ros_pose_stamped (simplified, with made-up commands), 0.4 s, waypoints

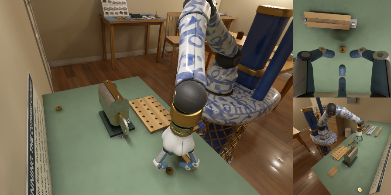R 517 231 56, 0 -1 -100, 44 90 -1, 42, tips 0 -29 132, 25 15 132, -25 15 132. Base. Camera 767 443 514, -44 -69 -58, -87 49 7
pose: {position: {x: 0.5171, y: 0.2308, z: 0.0558}, orientation: {x: -0.226, y: -0.974, z: 0.003, w: 0.001}}
gripper: {position: 0.0418}
thumb: {thumb_x: 0.0000, thumb_y: -0.0290, thumb_z: 0.1323}
index: {index_x: 0.0250, index_y: 0.0146, index_z: 0.1322}
middle: {middle_x: -0.0247, middle_y: 0.0147, middle_z: 0.1322}
base: {forward: 0.0000, left: 0.0000, turn_left: 0.000}

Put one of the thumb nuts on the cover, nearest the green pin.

pose: {position: {x: 0.5206, y: 0.2339, z: 0.0039}, orientation: {x: -0.226, y: -0.974, z: 0.003, w: 0.000}}
gripper: {position: 0.0417}
thumb: {thumb_x: 0.0000, thumb_y: -0.0289, thumb_z: 0.1323}
index: {index_x: 0.0251, index_y: 0.0146, index_z: 0.1321}
middle: {middle_x: -0.0239, middle_y: 0.0141, middle_z: 0.1322}
